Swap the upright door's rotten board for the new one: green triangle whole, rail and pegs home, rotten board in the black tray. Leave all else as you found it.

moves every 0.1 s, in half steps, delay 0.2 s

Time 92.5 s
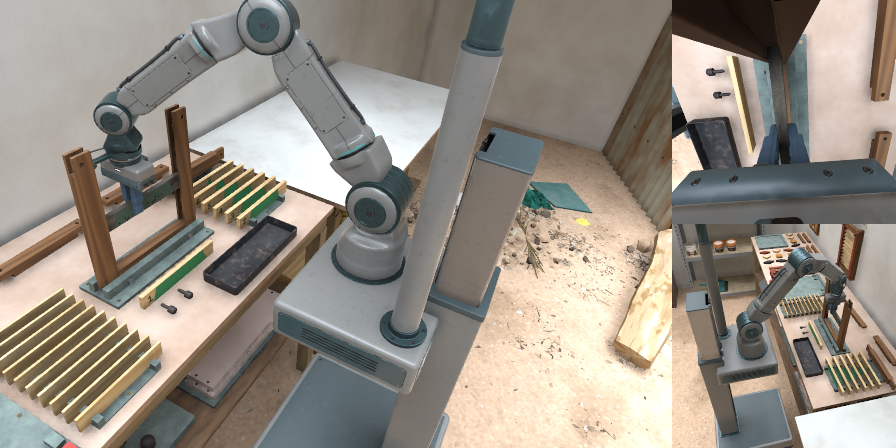C537 R402664469500600500412500547011e476558470

R500416500
R500416500
R500414500
R500414500
R498414501
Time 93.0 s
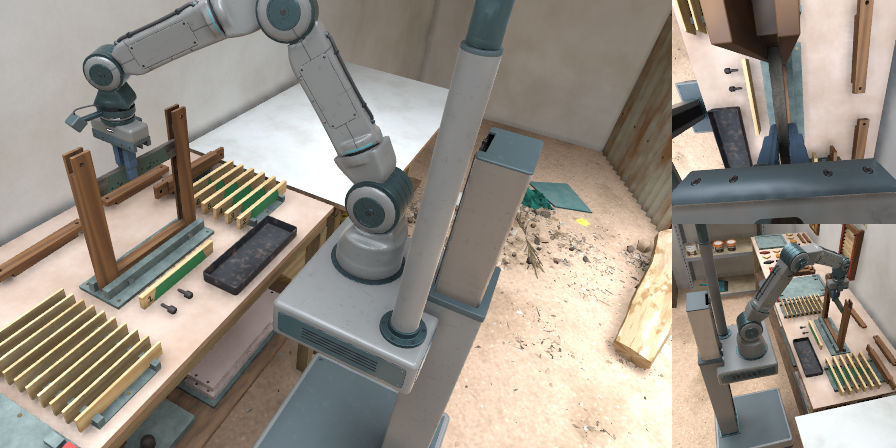C537 R402639470500600500411500547011e485551467

R500412500
R500402500
R504396500
R523410499
R549436498
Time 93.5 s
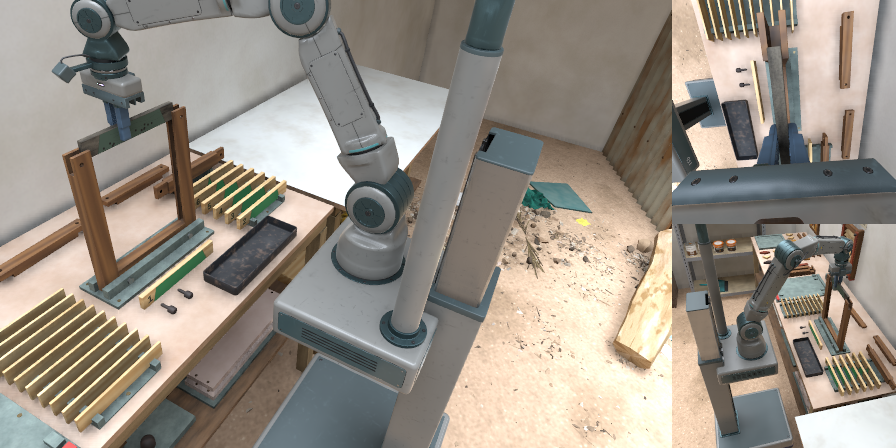C537 R402618470500600500411500546011e489548465

R580468496
R601494494
R611506492
R612508494
R610514495
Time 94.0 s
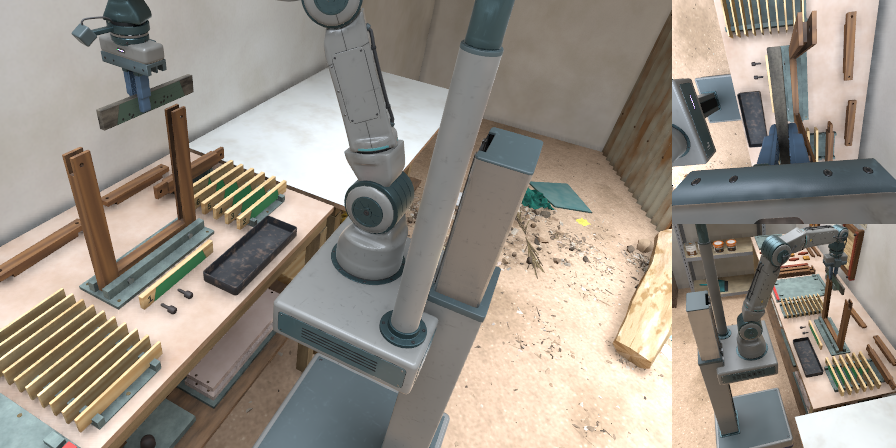C537 R420604468500600500411500546011e510538457

R608524496
R599544500
R586564505
R565584511
R545596515
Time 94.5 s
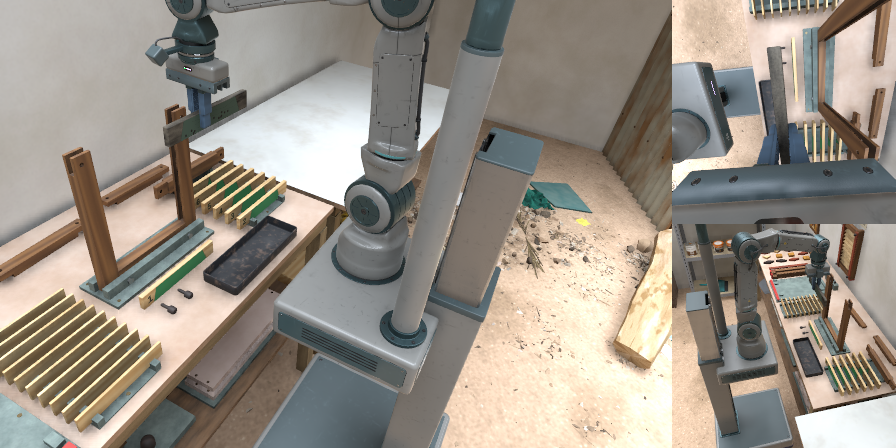C537 R448612467499600500411500547011e532535444

R530602516
R522602517
R519588514
R513568512
R507538506
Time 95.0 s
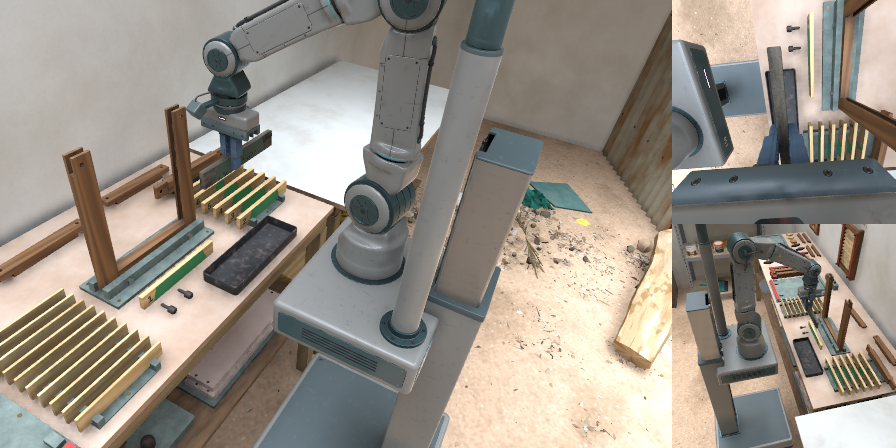C537 R458637470500600500412500547011e529535447

hold
hold
hold
hold
R502530506
